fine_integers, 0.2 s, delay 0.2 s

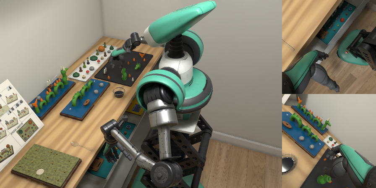R 445 -257 128, 6 1 -100, 99 15 6, 32, tips 15 23 124, 23 70 126, 6 70 125, -10 40 66, -21 39 60. L 180 268 -28, -61 10 -78, -74 26 61, 96, tips 15 12 123, 21 -106 124, 4 -106 125, -13 -107 122, -28 -104 102. Base. Camera -190 1032 1035, 27 -74 -62, -94 -35 1
44482,-25715,12840,20278,23556,734,3220,1460,2316,12420,2339,7025,12555,591,7047,12523,-997,4032,6567,-2107,3876,5954,18043,26779,-2764,15395,-20926,-6408,9600,1501,1197,12309,2111,-10566,12423,395,-10620,12530,-1256,-10690,12154,-2815,-10439,10221,0,0,0

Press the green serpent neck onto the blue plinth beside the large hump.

42278,-30579,11073,19963,23853,555,3219,1472,2296,12422,2337,7030,12553,589,7053,12520,-1001,4030,6582,-2108,3888,5903,18064,26807,-2775,15394,-20933,-6418,9600,1500,1197,12309,2112,-10566,12424,394,-10619,12530,-1257,-10691,12154,-2815,-10438,10222,4,20,-2
